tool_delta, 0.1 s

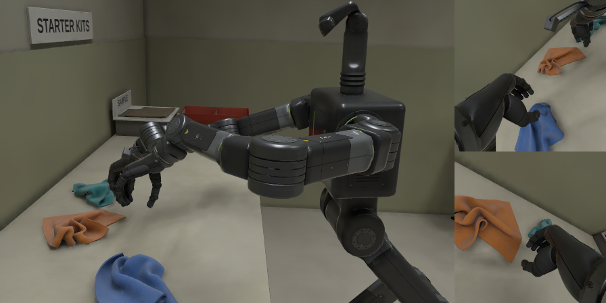R -314 513 1213, -2 100 2, -91 -3 41, 30, tips 15 24 124, 21 69 125, 4 69 125, -13 70 122, -28 72 109. L -202 419 939, -9 100 2, 98 9 -20, 39, tips 15 -20 124, 21 -74 125, 4 -74 125, -12 -75 122, -27 -77 109. Base. Camera 602, 1 29 96, 100 -4 0

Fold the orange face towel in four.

R520513528500501505501t500501500i500500500m500500500r500500500l500500500 L477506500500501506501t500500500i500499500m500500500r500500500l500500500 B500500500
